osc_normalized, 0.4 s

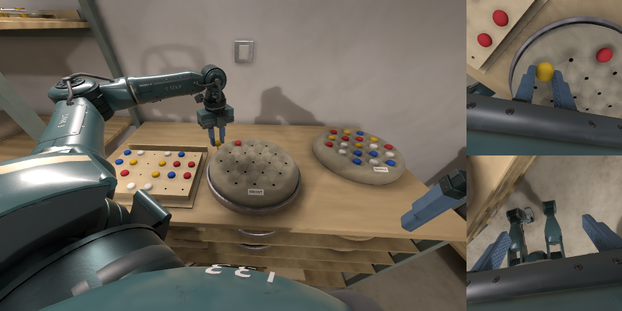R 323 -141 272, 0 0 -100, 0 -100 0, 110. L 437 373 150, -1 0 -100, 92 -39 -1, 26. Base. Head 36 40. Camera 98 50 472, 62 45 -64, 59 -80 0

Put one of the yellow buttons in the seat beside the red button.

[0.000, 0.000, 0.000, 0.000, 0.000, 0.000, -1.00, 0.289, -0.090, -0.049, 0.000, 0.000, 0.000, 1.00, 0.000, 0.000, 0.000, 0.000, 0.000]
